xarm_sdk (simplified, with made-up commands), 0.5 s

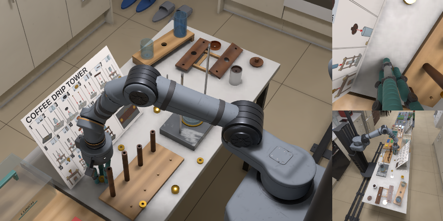R 613 144 13, 0 0 -100, -38 -93 0, 22. Base. Camera -71 779 1369, 37 -56 -74, -83 -56 0
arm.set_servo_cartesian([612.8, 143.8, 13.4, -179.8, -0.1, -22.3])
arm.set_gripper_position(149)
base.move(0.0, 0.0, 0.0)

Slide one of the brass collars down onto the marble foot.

arm.set_servo_cartesian([612.4, 143.6, 31.7, -179.8, -0.1, -22.3])
arm.set_gripper_position(119)
